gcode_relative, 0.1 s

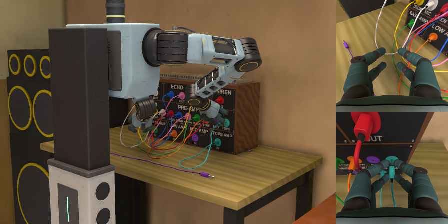R 565 -69 155, 82 0 -57, 0 -100 0, 7, tips 19 -11 131, 19 12 131, -19 12 131, -19 -12 131. L 374 219 114, 51 68 -53, 80 -61 -1, 24, tips 19 20 131, 19 -20 131, -19 -20 131, -19 20 131. Base. Camera -918 -1090 511, 74 65 -18, 66 -75 0

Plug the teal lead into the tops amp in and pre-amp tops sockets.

T1 G91 G1 X4.2 Y0.5 Z0.8 A0.2 B-2.4 C0.0 S6.9
T2 G91 G1 X0.0 Y0.0 Z0.0 A0.0 B0.0 C0.0 S24.0
